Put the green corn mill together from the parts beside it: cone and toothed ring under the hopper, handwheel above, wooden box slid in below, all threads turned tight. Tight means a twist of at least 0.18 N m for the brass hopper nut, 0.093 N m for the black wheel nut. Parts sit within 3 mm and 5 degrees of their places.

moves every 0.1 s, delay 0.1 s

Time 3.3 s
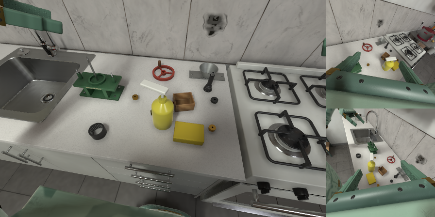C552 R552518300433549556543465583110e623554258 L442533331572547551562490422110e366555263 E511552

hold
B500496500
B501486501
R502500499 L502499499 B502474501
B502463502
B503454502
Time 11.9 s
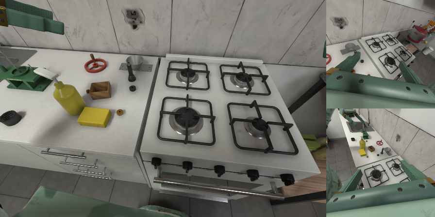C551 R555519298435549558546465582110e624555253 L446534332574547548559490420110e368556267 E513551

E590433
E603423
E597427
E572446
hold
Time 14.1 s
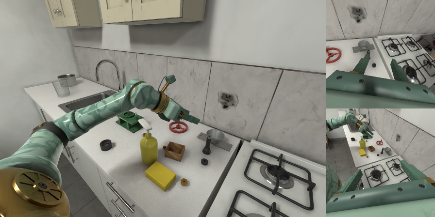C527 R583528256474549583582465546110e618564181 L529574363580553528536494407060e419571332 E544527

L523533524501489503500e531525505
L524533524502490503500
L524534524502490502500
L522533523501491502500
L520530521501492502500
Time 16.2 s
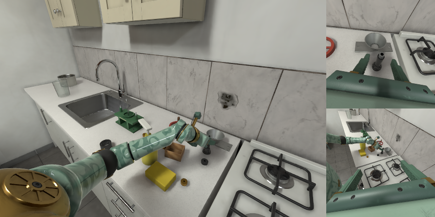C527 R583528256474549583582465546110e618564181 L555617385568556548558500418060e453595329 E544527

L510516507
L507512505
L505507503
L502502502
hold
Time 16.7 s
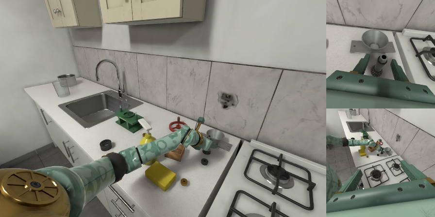C527 R583528256474549583582465546110e618564181 L559624388568556548558500418060e458596328 E544527

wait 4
L499499500
hold
hold
hold
L500499499500500500460
L500499499500500500460
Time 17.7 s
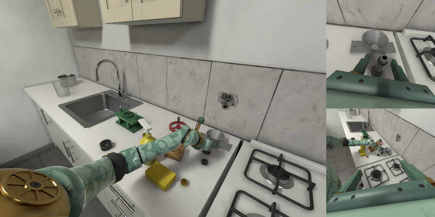C527 R583528256474549583582465546110e618564181 L559623388568556548558500418046e458596328 E544527

L500500500500500500466
hold
hold
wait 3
L500490500
L500480500
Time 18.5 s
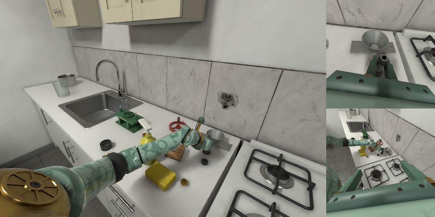C527 R583528256474549583582465546110e618564181 L559623388567557548558500419020e458596329 E544527

L500474500
L499475499
L499484499
L500494499
hold
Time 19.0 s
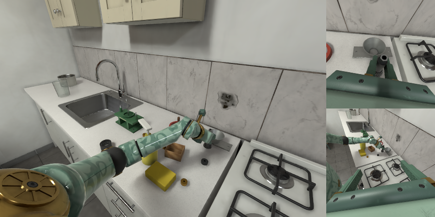C527 R583528256474549583582465546110e618564181 L559613388567557548558500418020e457592331 E544527

hold
L494493502
L486486505501498500500
L476477509501496500500
L468470512500495499500
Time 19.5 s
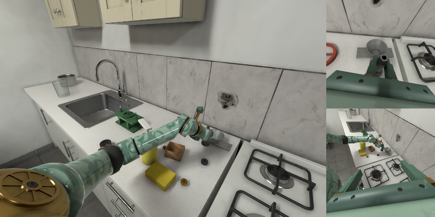C527 R583528256474549583582465546110e618564181 L553608390566556550560500420020e452590332 E544527

L463465514500494499500
L462464514500493500500
L462464514500493500500
L461464515500493500500
L459469516500493500500
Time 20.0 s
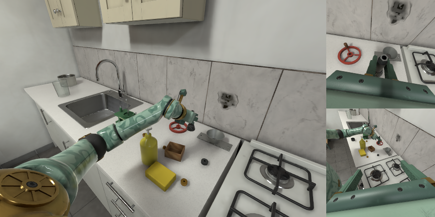C527 R583528256474549583582465546110e618564181 L533590398559556558570500428020e438580336 E544527

L456476517500492499500
L453486518500491499500
L450494520500491500500
L449497520500491500500
L449498519500490500500
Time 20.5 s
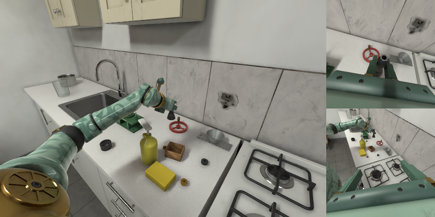C527 R583528256474549583582465546110e618564181 L509583408551556565579499439020e425574334 E544527

L449498519500490500500
L448498520500490501500
L449498519500490501500
L450497519500490500500
L449494519500490500500
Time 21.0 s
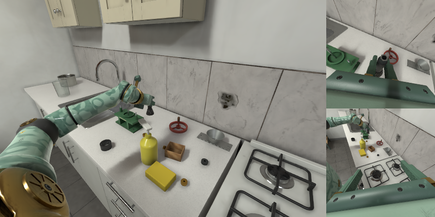C527 R583528256474549583582465546110e618564181 L481583419537557574589499455020e410564329 E544527

L450490518501491500500e484474492
L451486517501491500500e488485492
L452485517500491500500e494499495
L452485517500492500500
L454486517500492500500
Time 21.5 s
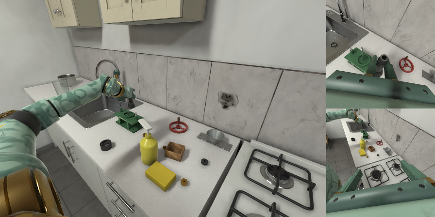C527 R583528255474549583582465546110e618564181 L451577431524556579596499472020e403556325 E544527

L465489512500493500500
L478492507500496500500
L489496503
hold
hold
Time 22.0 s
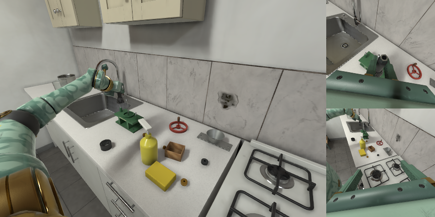C527 R583528255474549583582465546110e618564181 L440574435518556581598499479020e403555325 E544527

hold
L500498499
L501498500
L502499506
L502499512500500501500e506446506
L503497517
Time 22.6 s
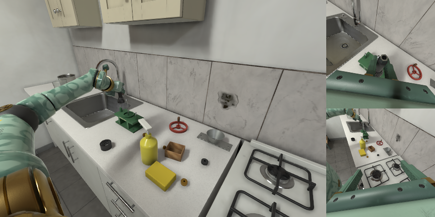C527 R583528256474549583582465546110e619564181 L440575438518556581598499479020e404544326 E544527

L507498519
L509499522
L508500526501501501500
L508501525
L506501517
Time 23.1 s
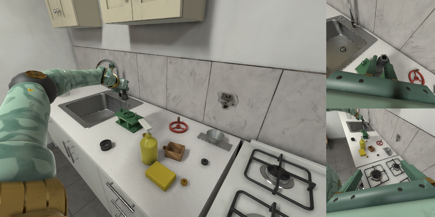C527 R583528256474549583582465546110e618564181 L443575451518557581598501478020e421533335 E544527

L503501508
hold
hold
hold
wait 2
L499501499500500499500
